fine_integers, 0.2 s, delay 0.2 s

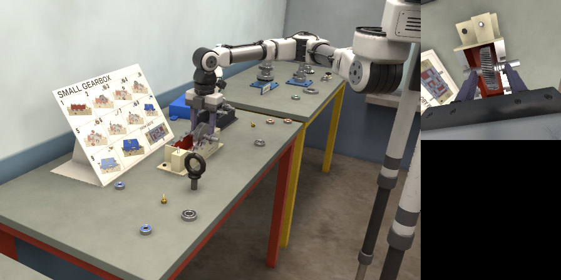R 712 -66 92, 0 0 -100, -98 18 0, 54. Base. Camera 360 1086 569, 25 -88 -40, -96 -29 5
71215,-6606,9229,20062,-24174,-19,5368,0,0,0

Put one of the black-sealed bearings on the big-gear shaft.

71202,-6603,12132,20059,-24182,-13,5368,-19,-2,0
